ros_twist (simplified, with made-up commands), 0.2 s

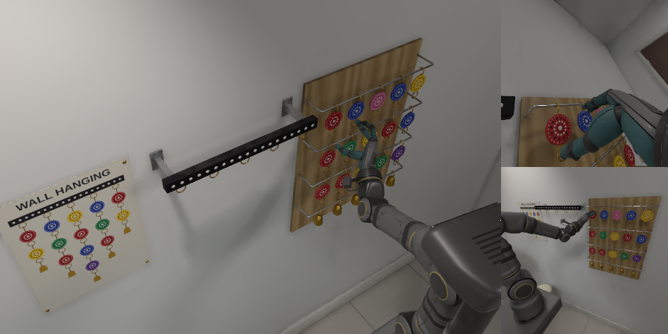R 508 -131 1305, 100 0 -2, 1 -77 63, 71, tips 13 -3 104, 17 79 107, 3 82 105. Base. Camera -203 653 2167, 60 -40 -69, -55 -84 1

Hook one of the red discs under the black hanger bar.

twist: {linear: {x: -0.002, y: 0.005, z: -0.004}, angular: {x: 0.00, y: 0.00, z: 0.00}}
gripper: {position: 0.069}
thumb: {thumb_x: 0.001, thumb_y: 0.024, thumb_z: 0.003}
index: {index_x: -0.002, index_y: 0.009, index_z: 0.004}
middle: {middle_x: 0.000, middle_y: -0.009, middle_z: 0.000}
cmd_vel: {linear: {x: 0.000, y: 0.000}, angular: {z: 0.00}}
